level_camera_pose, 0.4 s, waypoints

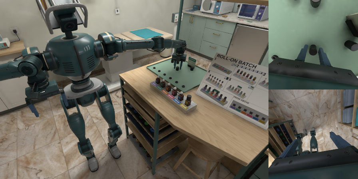R -380 454 490, 0 100 0, -86 0 -51, 110. L 351 655 1180, 0 100 0, 91 0 -42, 38. Base. Camera 685, -2 60 80, 100 4 0
R405613373500600500414500449110 L588664545500600500591500458038 B500500500

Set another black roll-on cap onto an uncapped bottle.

L588664545499600500591501458000
